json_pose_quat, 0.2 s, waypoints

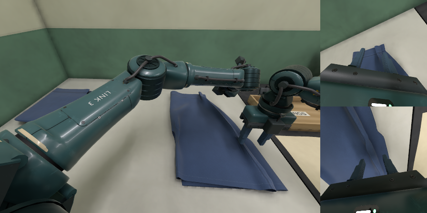R 486 -104 859, -2 1 -100, 37 -93 -1, 51. L 692 66 915, 69 48 -55, 10 -81 -58, 50. Base. Head 26 37. Camera 107 38 1206, 72 35 -60, 43 -90 0
{"right": {"position": [0.486, -0.104, 0.859], "rotation": [0.006, -0.982, -0.188, 0.007], "gripper": 0.051}, "left": {"position": [0.692, 0.066, 0.915], "rotation": [0.302, -0.877, 0.068, -0.368], "gripper": 0.050}, "base": [0.000, 0.000, 0.000], "head": [0.450, 0.648]}

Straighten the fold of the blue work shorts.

{"right": {"position": [0.489, -0.100, 0.848], "rotation": [-0.004, -0.982, -0.188, 0.006]}, "left": {"position": [0.692, 0.066, 0.914]}, "head": [0.448, 0.650]}
